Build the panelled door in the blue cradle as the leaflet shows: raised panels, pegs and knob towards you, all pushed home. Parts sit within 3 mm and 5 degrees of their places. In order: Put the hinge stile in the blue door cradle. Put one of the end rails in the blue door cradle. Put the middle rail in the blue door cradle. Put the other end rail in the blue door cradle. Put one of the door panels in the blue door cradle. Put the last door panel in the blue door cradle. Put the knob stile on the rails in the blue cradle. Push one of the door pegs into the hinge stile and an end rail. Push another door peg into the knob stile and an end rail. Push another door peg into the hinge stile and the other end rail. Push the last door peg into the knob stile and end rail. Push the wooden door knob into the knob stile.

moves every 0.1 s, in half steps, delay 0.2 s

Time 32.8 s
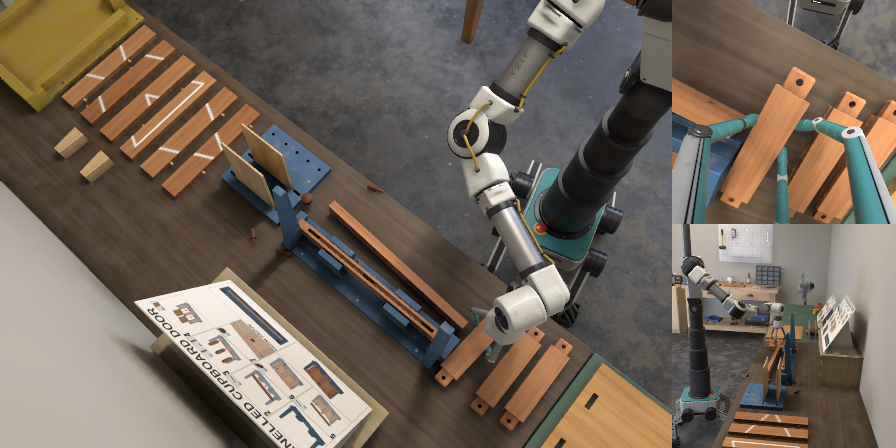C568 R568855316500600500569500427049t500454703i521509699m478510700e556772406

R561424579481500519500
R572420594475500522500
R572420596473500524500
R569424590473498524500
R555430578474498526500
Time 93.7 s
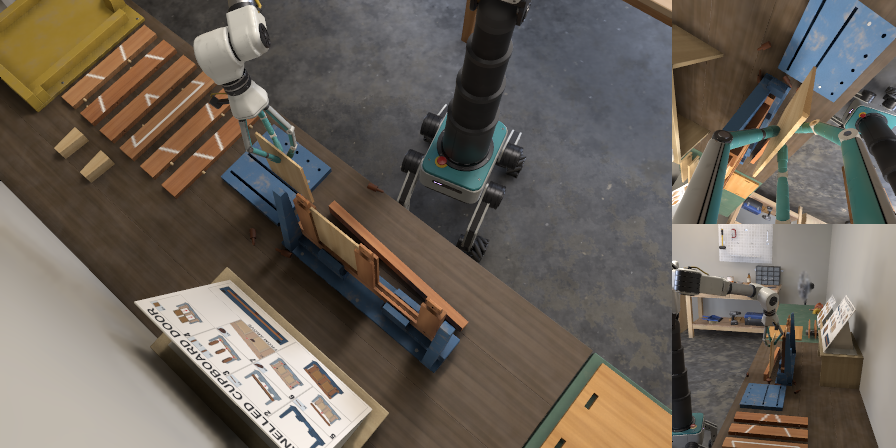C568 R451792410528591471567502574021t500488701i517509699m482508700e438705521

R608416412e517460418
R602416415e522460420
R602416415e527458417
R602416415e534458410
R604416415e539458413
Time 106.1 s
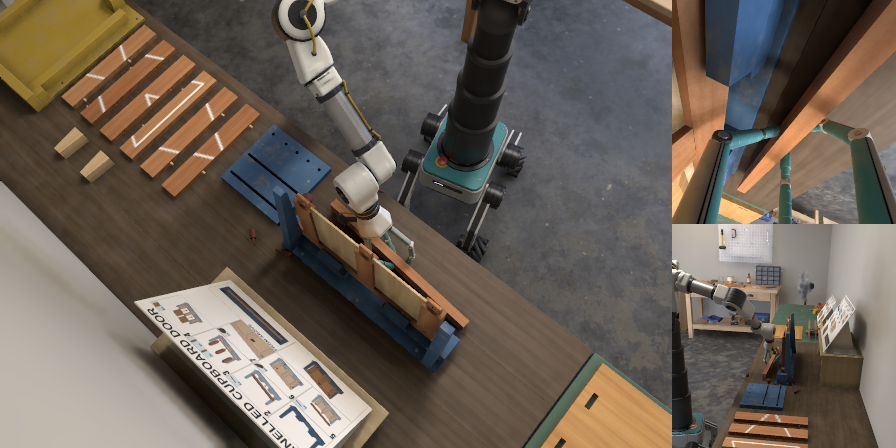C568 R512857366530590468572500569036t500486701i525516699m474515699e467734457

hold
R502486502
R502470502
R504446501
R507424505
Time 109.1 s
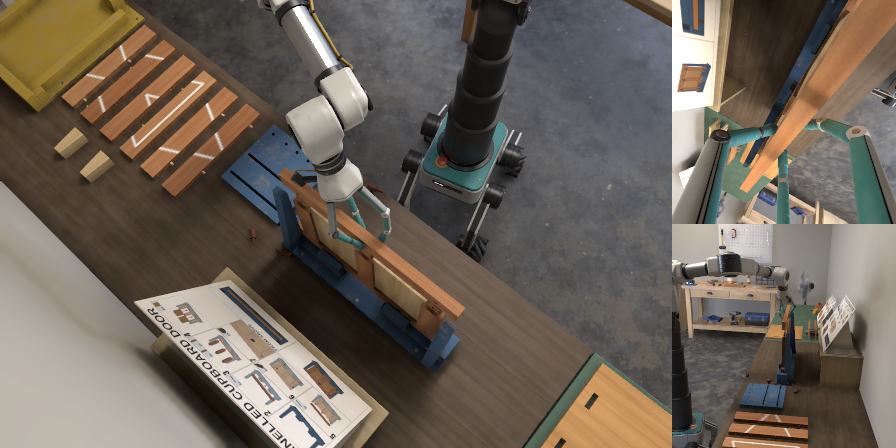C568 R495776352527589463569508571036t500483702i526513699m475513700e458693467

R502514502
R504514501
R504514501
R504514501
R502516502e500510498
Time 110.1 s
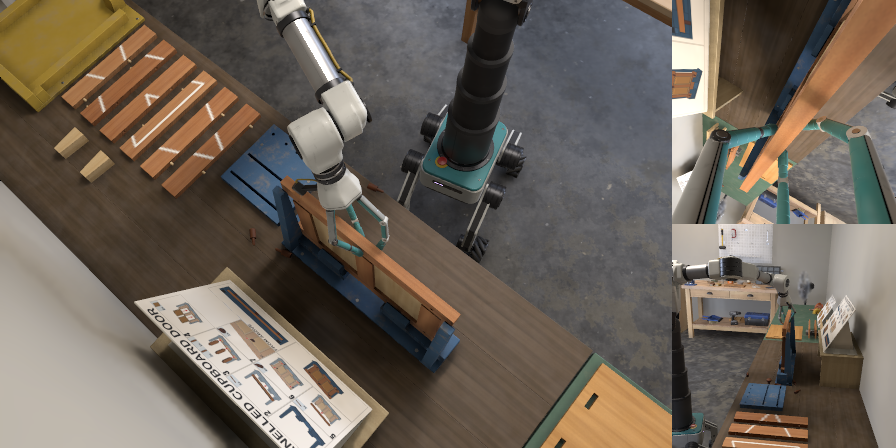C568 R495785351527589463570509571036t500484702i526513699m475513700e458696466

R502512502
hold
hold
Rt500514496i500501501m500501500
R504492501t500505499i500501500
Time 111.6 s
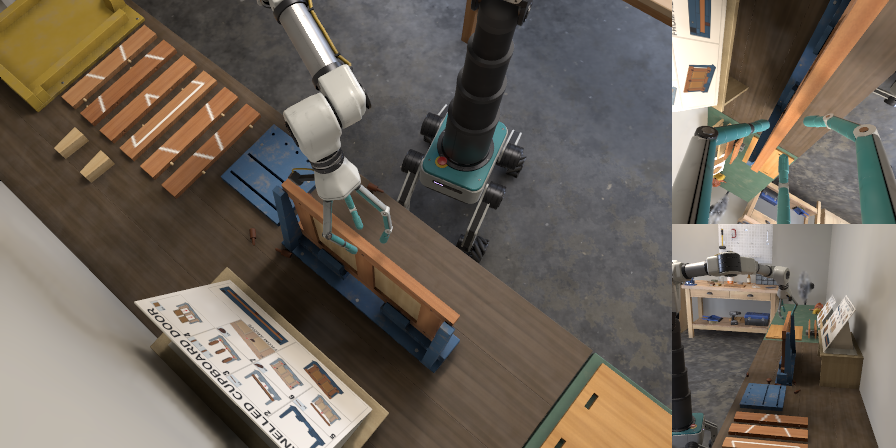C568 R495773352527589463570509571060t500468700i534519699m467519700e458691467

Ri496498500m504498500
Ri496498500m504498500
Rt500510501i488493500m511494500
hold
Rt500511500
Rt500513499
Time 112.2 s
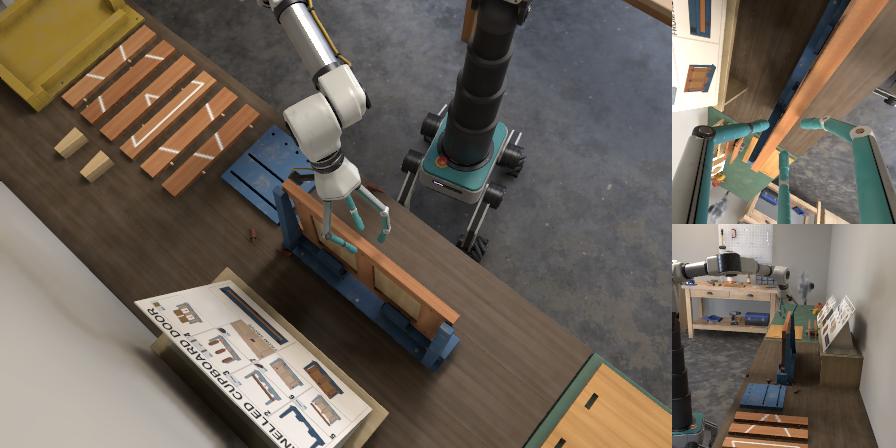C568 R495773352527589463570509571040t500474700i524514699m477513700e458691467

hold
hold
Rt500501500
hold
hold
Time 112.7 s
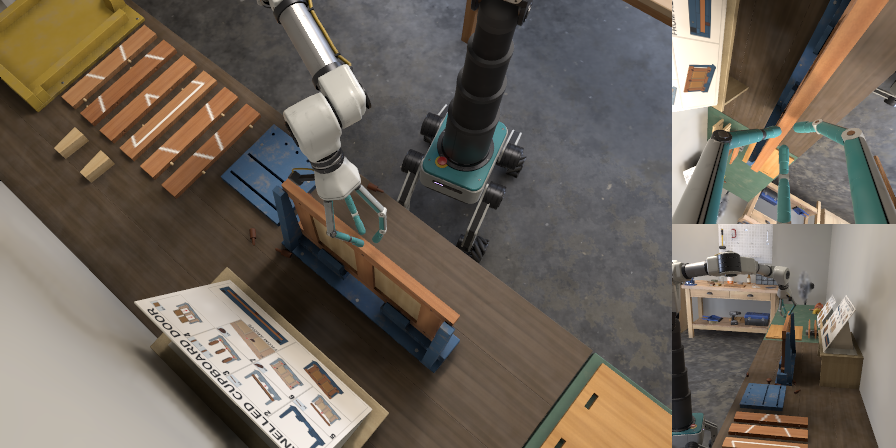C568 R495773352527589463570509571024t500489700i519511699m481511699e458691467

hold
R492496524505514495500
R476496550511532490500
R457496584518554485500e463476571
R443496610523568482500e457470590
R436494623525578480500e457470600
R433496628527582480500e460474606
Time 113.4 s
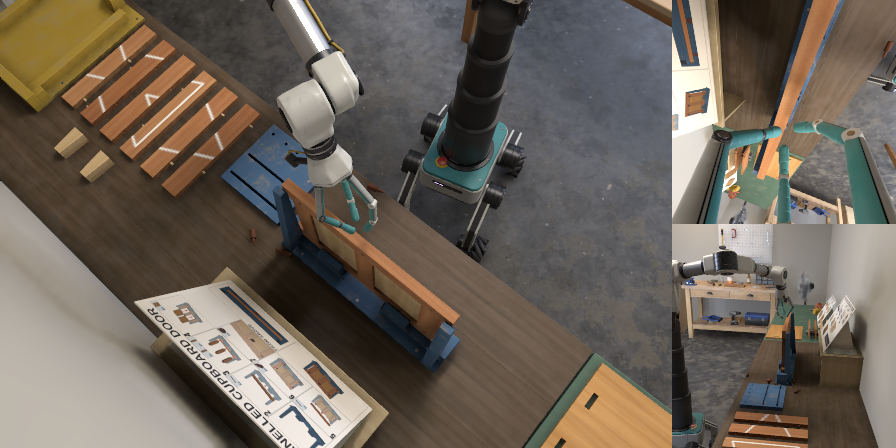C568 R488773363524590464586497551024t500489700i519511699m481511699e452687478

R433496628527584480500e464482607
R433498626525584480500e468488608
R436502619523582482500
R436508609522580482500e472524602
R434520593520574485500
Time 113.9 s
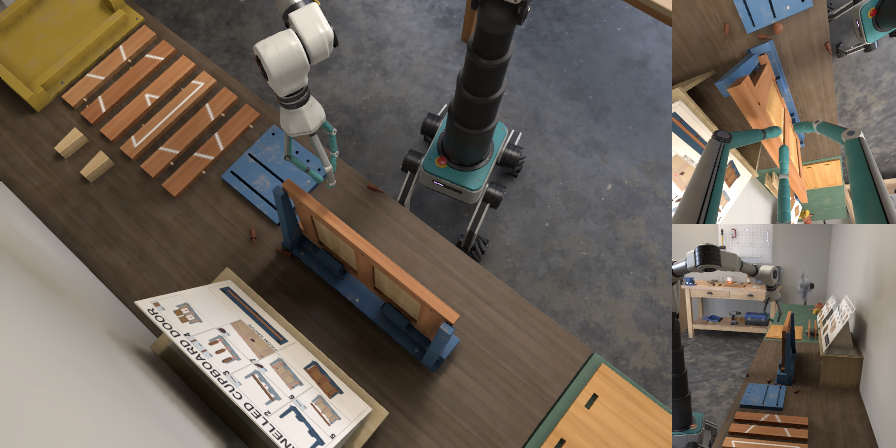C568 R472773391517593468597479490024t500489700i519511699m481511699e444683502

R433530577518570485500
R432542557514564488500e484546551
R434554541513560490500e487548530
R430568521513554492500
R430580505511550494500
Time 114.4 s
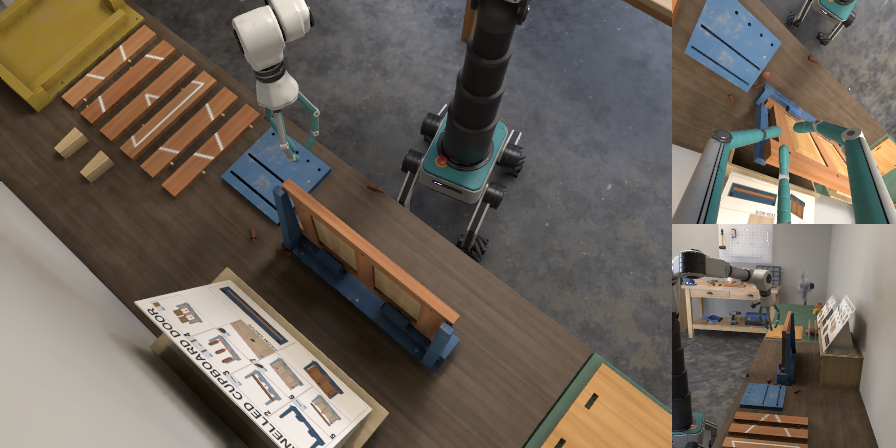C568 R459779406512595472579474444024t500489700i519511699m481511699e441689515

R431592485509544494500
R433602470505538495500
R431608458504536497500
R430612454504534497500e505562428
R432614452504534497500e510566423
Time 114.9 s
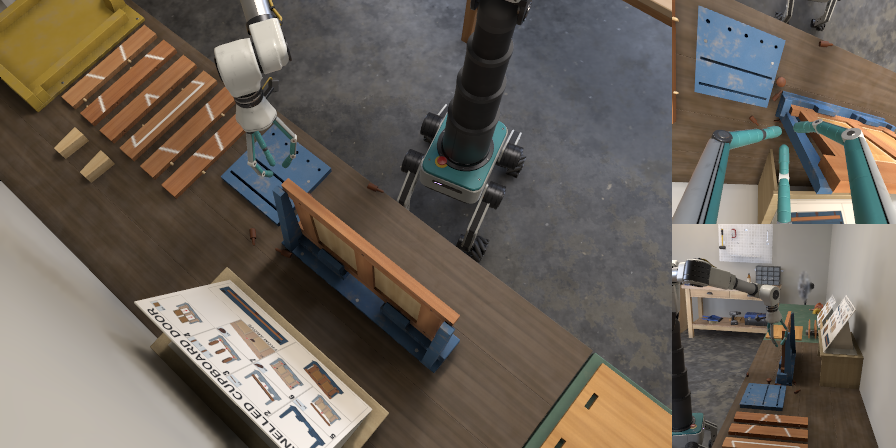C568 R441801404508597476551475418024t500489700i519511699m481511699e440699508

R432616454504534497500e515570417
R432614452504532497500
R432614454504532497500
R434616454502532498500
R441614461502528500500e553594400
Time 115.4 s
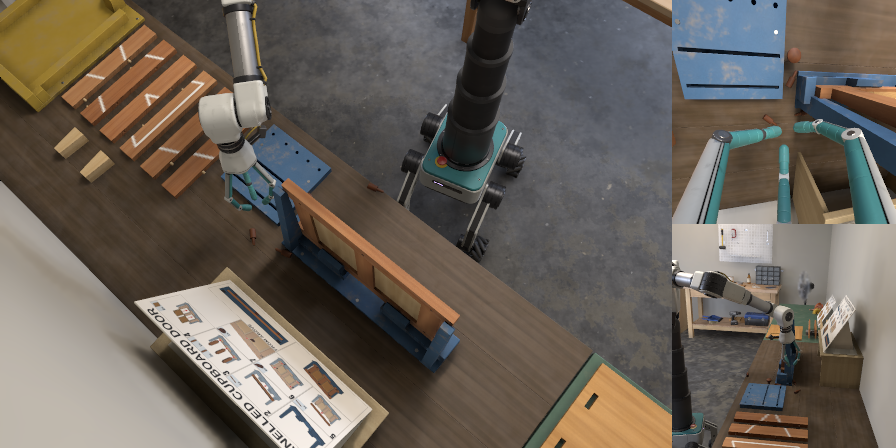C568 R425826393506597478529477407024t500489700i519511699m481511699e444714489

R461596474500520500500e549584423
R482570487
R495538497
hold
hold
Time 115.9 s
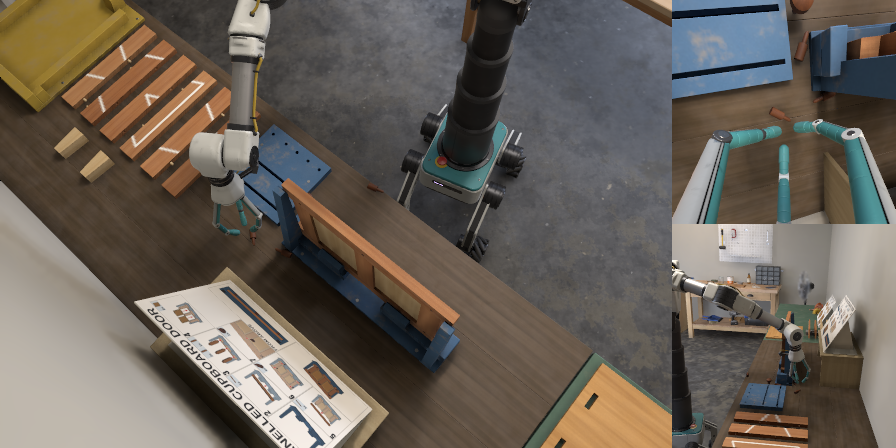C568 R417846388504598478516478404024t500489700i519511699m481511699e452729475

R504498501
hold
hold
hold
hold
R504494501
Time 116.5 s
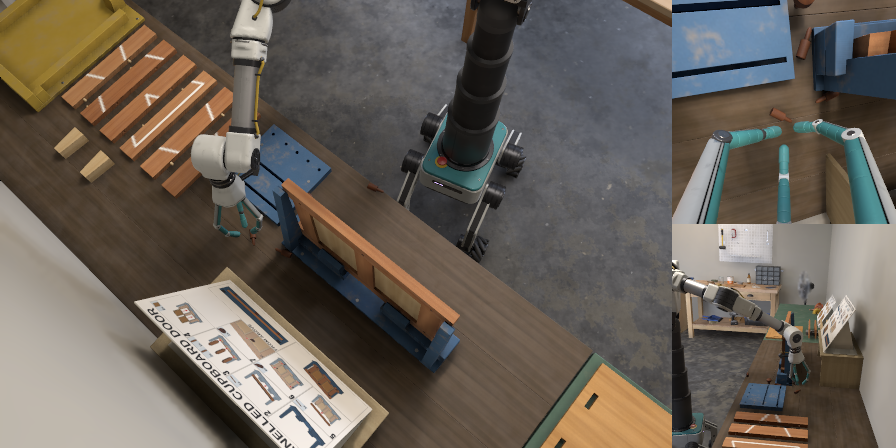C568 R417846387504598478516478404024t500489700i519511699m481511699e452729475

R505492503
hold
hold
R504496501
hold
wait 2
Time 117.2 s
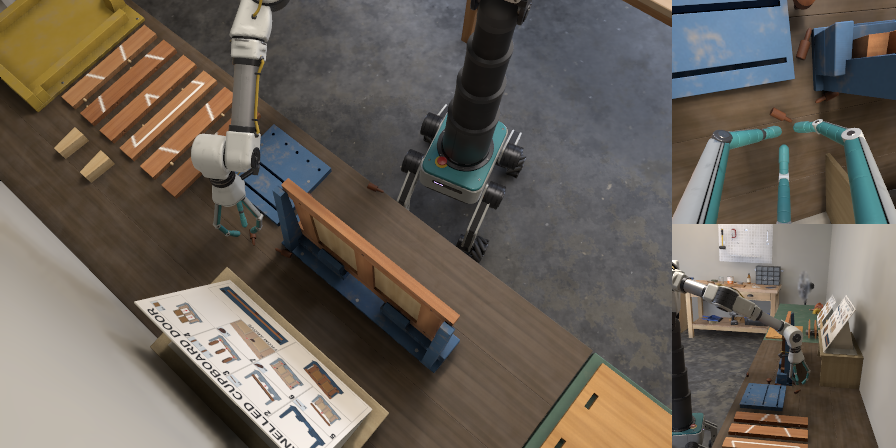C568 R417846388504598478516478404024t500489700i519511699m481511699e452729475

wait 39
R506510511500502502500
R509524519
R513544528502504500500
R511552531502504500500
R510556525
R508550515
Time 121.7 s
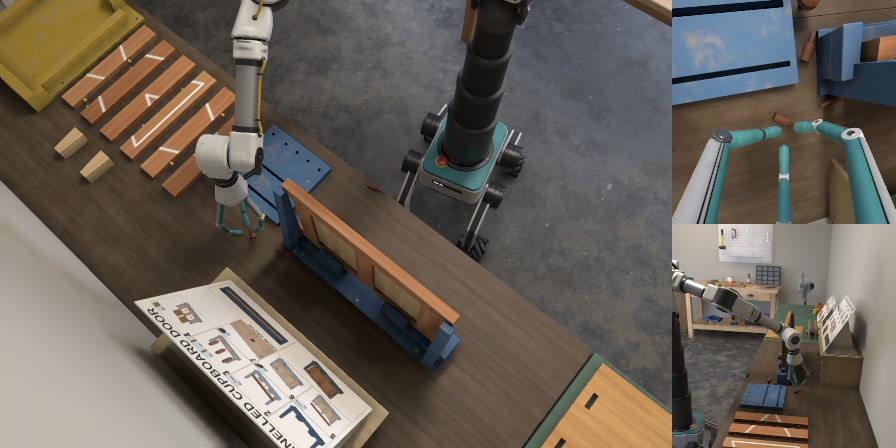C568 R418851391503598479514479403024t500489700i519511699m481511699e452732477

R507536507
R506522501
hold
hold
hold
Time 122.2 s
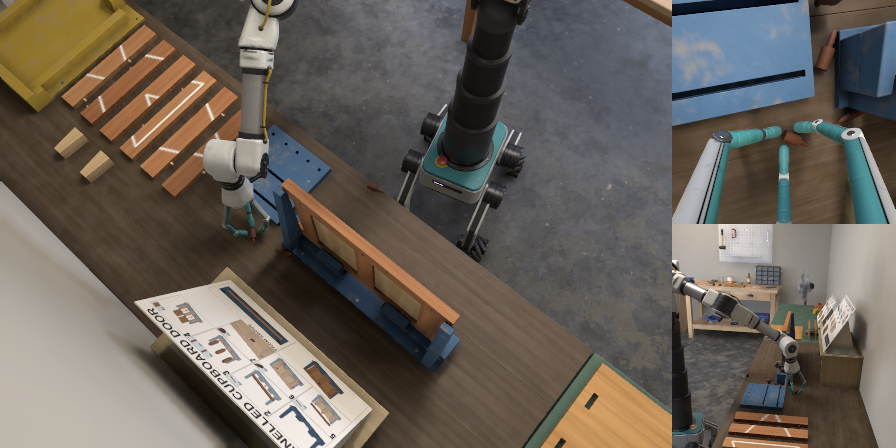C568 R418860393503598479514479403024t500489700i519511699m481511699e454737476

Ri498499501m502499501
Rt500499501
Rt500498501i498499501m502499501
Ri498499501m502499501
Rt500497501i498499501m503499501
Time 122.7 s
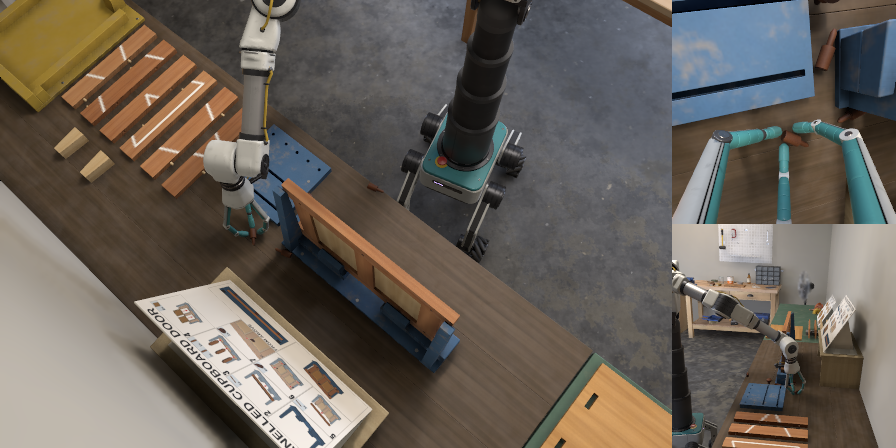C568 R418860393503598479514479403021t500490699i518510700m483510701e454738475

Rt500497501i497499500m503498500
Ri496498500m504498499
Rt500497501m504497499
Ri496498499m504498499
Rt500497501i496497499
Ri495498499
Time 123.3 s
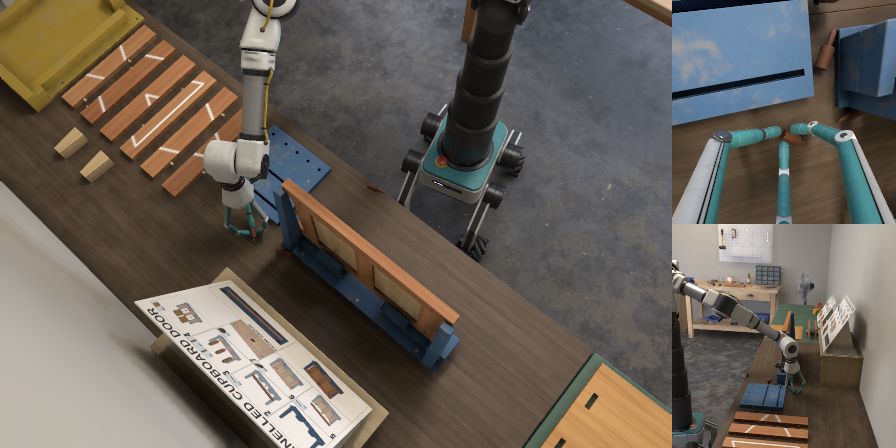C568 R418860392503598479514479403015t500489700i514508701m487507701e454738475

hold
Ri496500500m504499500
Rt500498501
R505496503m504499499
R505490503e499494496
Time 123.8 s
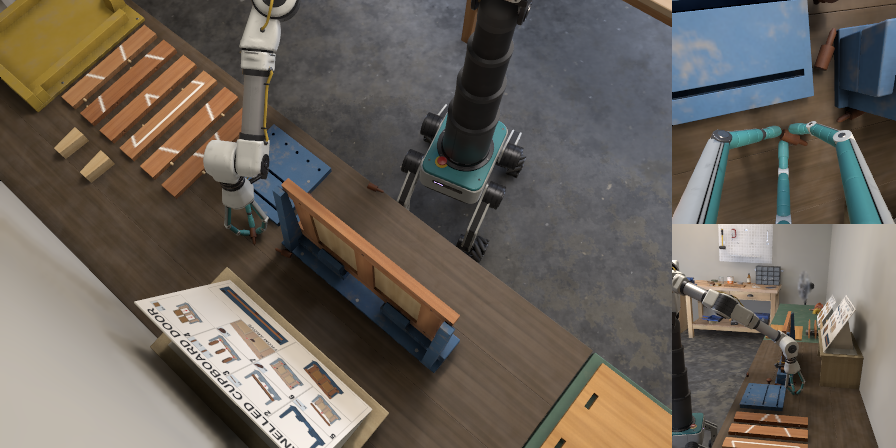C568 R418860392503598479514479403014t500489700i514507701m487507701e454738475

R505474503t500501499
R505450503
R517430507500504500500
R540424520500506500500m503500499
R571426537498510498500t500499501
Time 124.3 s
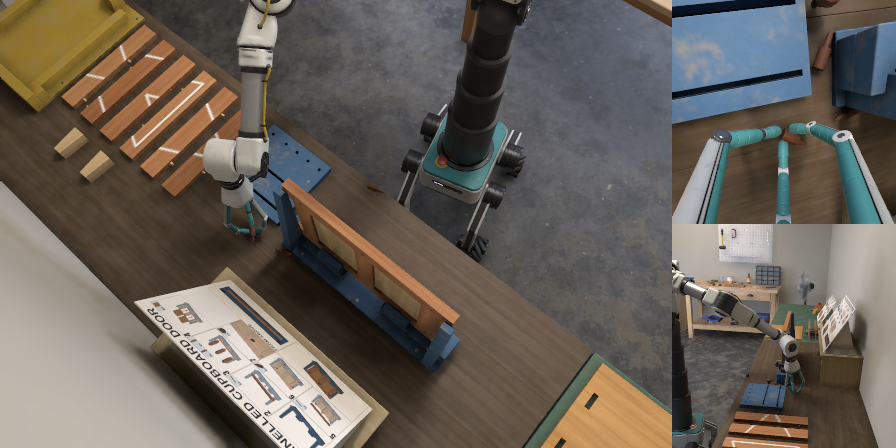C568 R419856392503598479514479403014t500490699i514507702m487506701e451731478

R600432555497514496500i496499499e454436590
R621436564497518494500e459452598
R632438566497520492500e466478605
R633440558497520492500e476490589
R631444548497520492500
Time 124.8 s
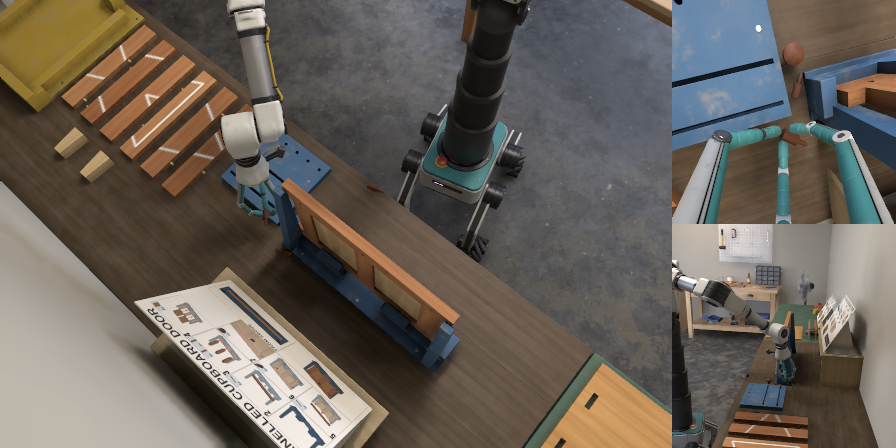C568 R435841402502597478504478403015t500489700i514507702m487506701e441718497

R629454532497520494500
R626462515497522494500
R623474495499522492500
R620482477499522492500e508512462
R617492457497522492500e515514439
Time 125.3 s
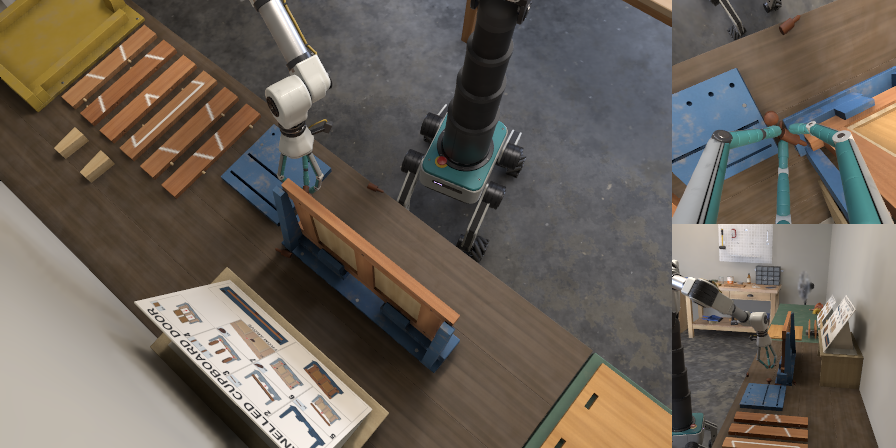C568 R460832409502597475490476404015t500489700i514507702m487506701e439718506

R616502437497522492500
R613510419497522492500
R611516406497524492500
R611520397497524492500e554540390
R611522393495524493500e563540389
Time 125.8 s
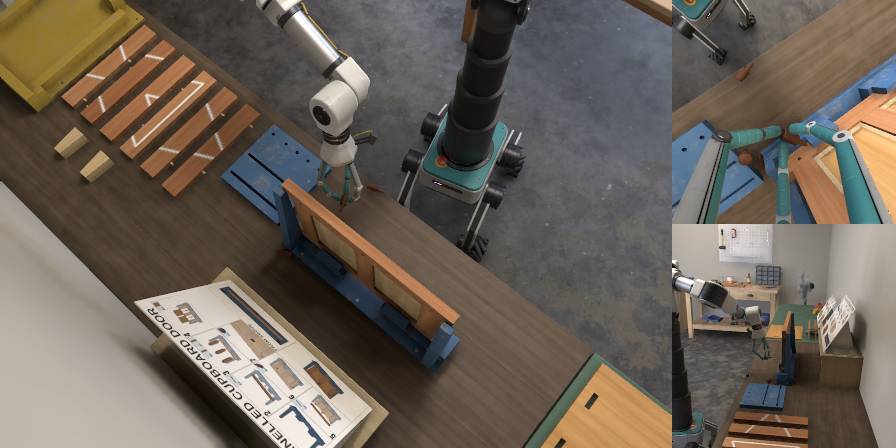C568 R487831397503596473471475408015t500489700i514507702m487506701e446724487

R611522393495524493500e572540391
R610522391495524493500e579546398
R608522392495524493500e588546401
R608522392495524493500e596546406
R609522394495524493500e603542411
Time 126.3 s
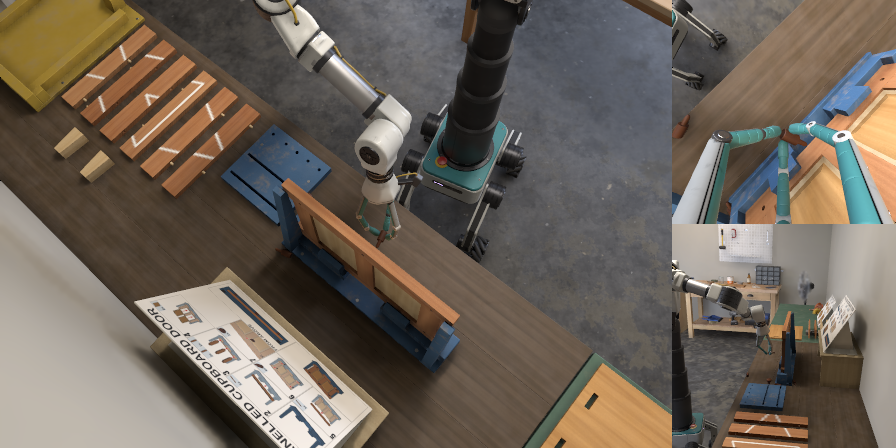C568 R510836373503596471453475415015t500489700i514507702m487506701e462733462

R609522394495524493500
R609522394495524493500
R607522394497524492500
R586520403497520492500e626532440
R551514415495514495500
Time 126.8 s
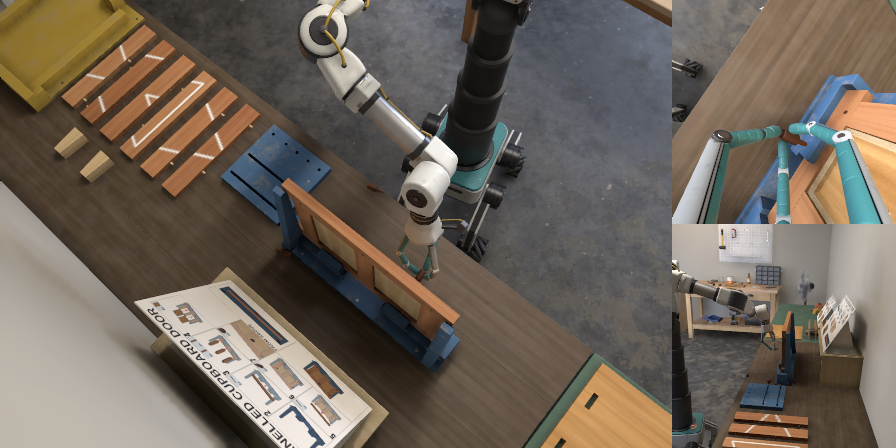C568 R530841352503595468439476424015t500489700i514507702m487506701e481740447

R516508433495510497500
R491504453
R483500470498502500500
hold
hold
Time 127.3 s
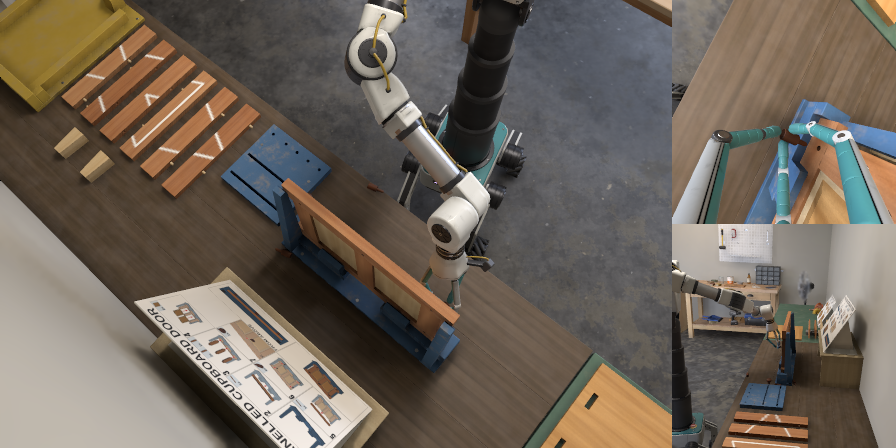C568 R541845334503594467430478432015t500489700i514507702m487506701e502745438

hold
R502498502
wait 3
R502498502
R502500502
hold
hold
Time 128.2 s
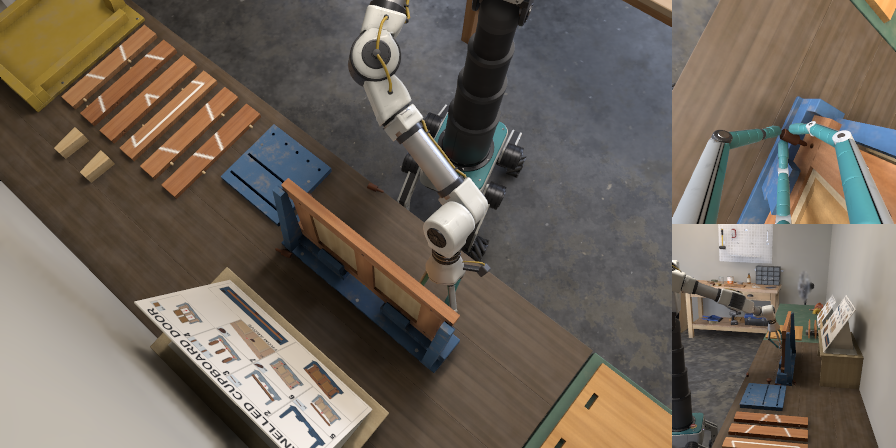C568 R539845332503594466430478432015t500489700i514507702m487506701e503745437

hold
R502494500500498502500
R502490498500496502500
R502488498500496502500
R499490496
R497492496500498502500
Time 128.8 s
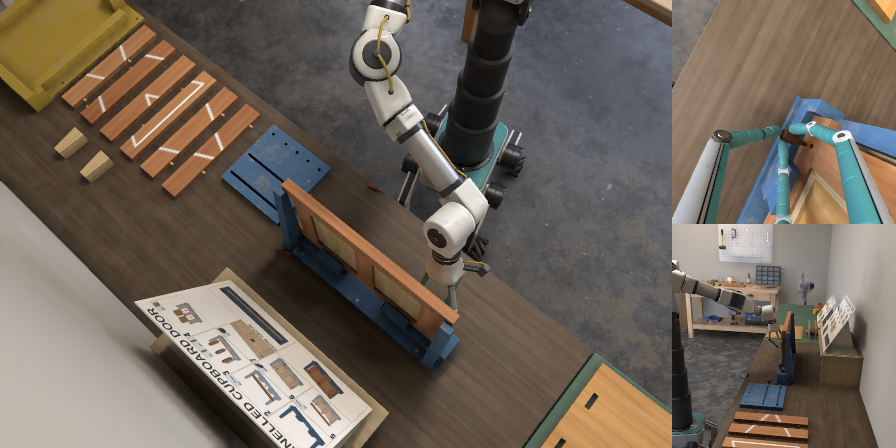C568 R539845332503594466431477431015t500489700i514507702m487506701e504745437

R495496495
R495500495
R495502495
R497500494
R497498494
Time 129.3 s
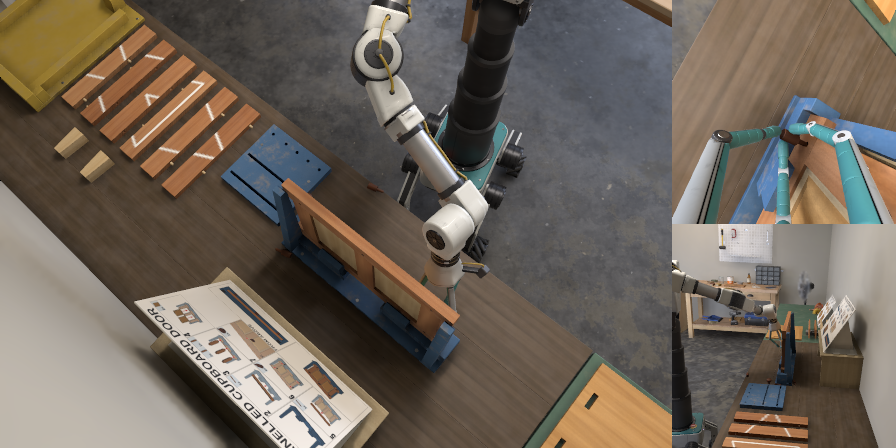C568 R537844331502594467432477430015t500489700i514507702m487506701e505745437

hold
hold
hold
R498496498
R493496493
R490498489
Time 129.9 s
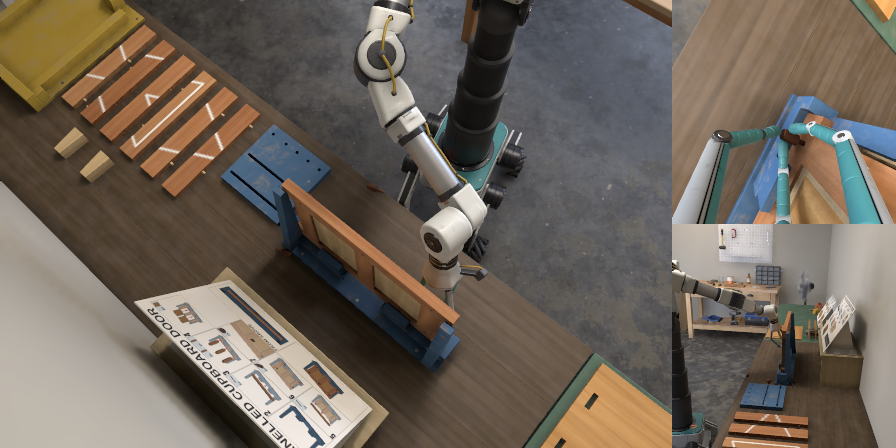C568 R537844330502594466432477430015t500489700i514507702m487506701e506745436

R490498489
R490498489
R493498491
hold
hold
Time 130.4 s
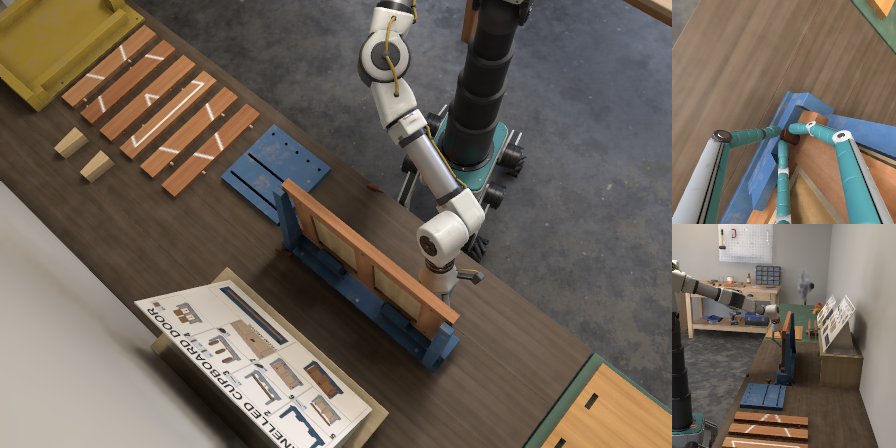C568 R534844327503594466432477430014t500489700i514507702m487506701e509745435

hold
hold
Rt500502499i503502500m498501499
Ri502502499
Rt500503498i502502499
Rt500503499i503502500m496503501
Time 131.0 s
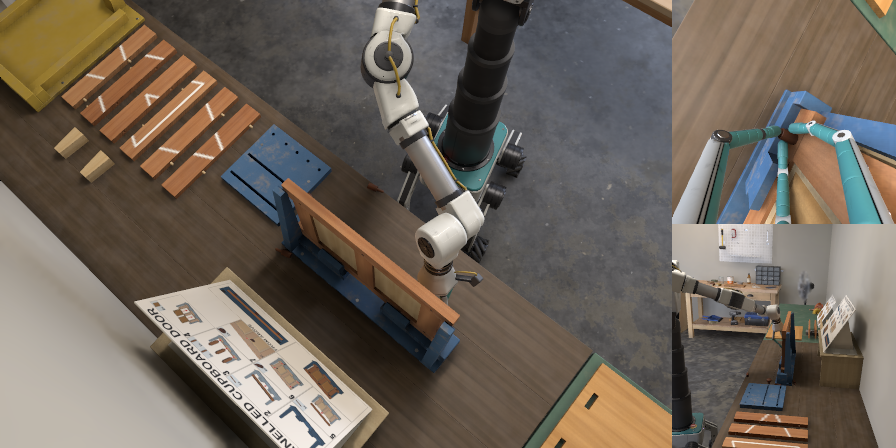C568 R534844327502594466432477430017t500488700i515507701m486506700e509745435

Rt500504499i502501501m496503501
Rt500503500
Rt500502500m498501500
Rm497501500
Rt500501500m496502501
Rt500502500
Rm498503501
Rm500503501
Rt500503499m501503501
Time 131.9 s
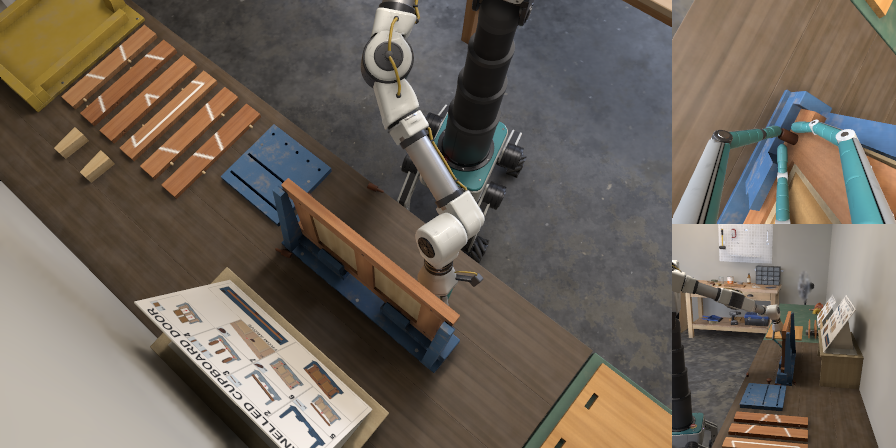C568 R534844327502594466432477430022t500489700i518509702m480509701e509745435

Rt500502499m502503500
R500498500496500503500t500500499m503502500
R500498500491500507500m503502499
R500498500489500510500t500500499e485498506
Rt500502499m500504499
R500496498t500503499m498504500
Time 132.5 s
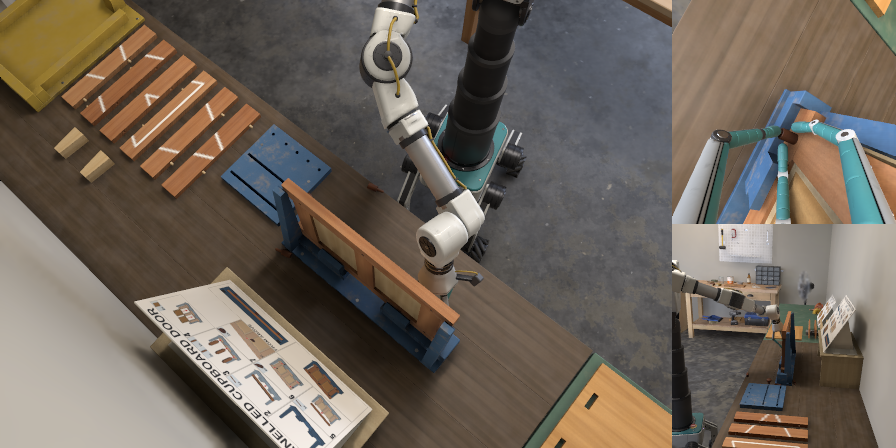C568 R534844327501594465432475431022t500488700i518509702m482508701e508745436

Rt500503500m497503501
R503494504m496503501
R512488514t500502501m496503501
R525476528t500503500m496502501
R541460542m499499501
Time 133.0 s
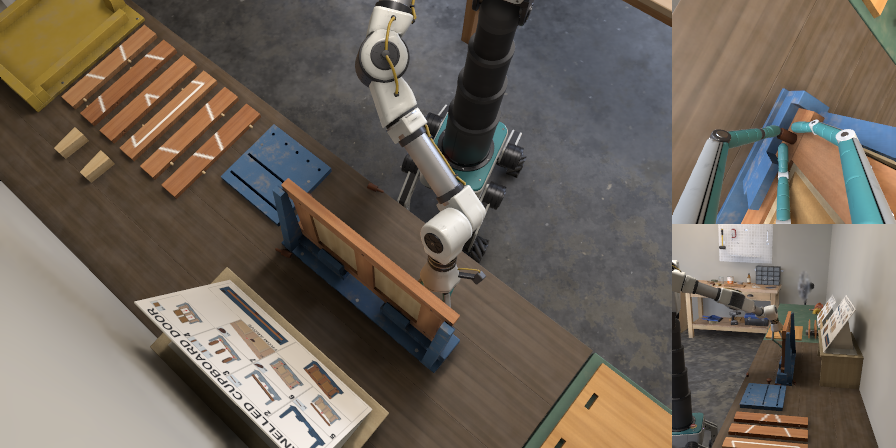C568 R534844326498592462433471432022t500487700i518509702m482509700e507745436

R541460542t500500499i501501499m502499499e462476506
R529472530i502502499
R512488514500500500500t500499500m501501499
Ri501501499m500501499
hold
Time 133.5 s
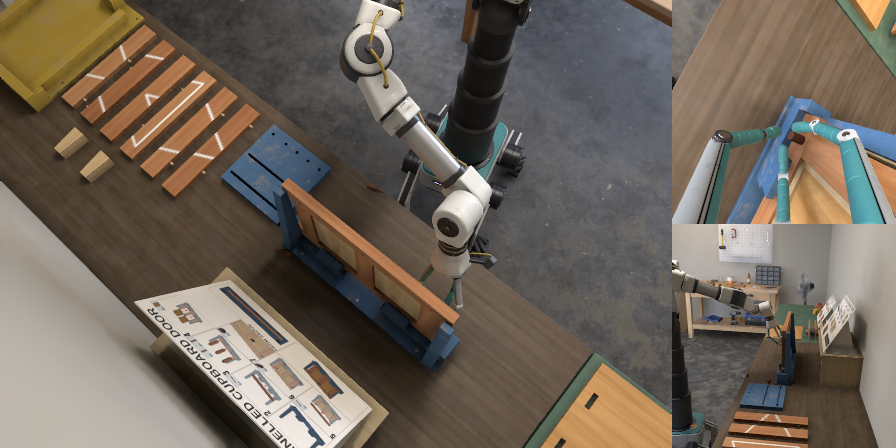C568 R540838333498592461433470432023t500490699i519510701m481510700e499741437

hold
hold
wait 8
R492498524503486504500
R478498550506470509500
R457498586508450513500
